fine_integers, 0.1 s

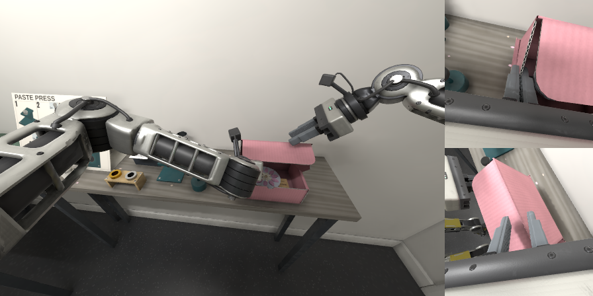R 494 -162 229, 17 64 -75, 97 -25 1, 27. L 468 -9 134, 79 -2 -62, -4 -100 -2, 2. Base. Head 6 39. Camera 125 9 472, 77 8 -63, 10 -100 0
49386,-16188,22850,-20490,-15947,-7788,2737,46821,-932,13352,-28214,753,-13774,196,0,0,0,995,6807

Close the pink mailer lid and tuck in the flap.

49281,-13625,21783,-19956,-16476,-7449,2737,46861,-941,13320,-28201,735,-13799,0,6,-2,-1,992,6804
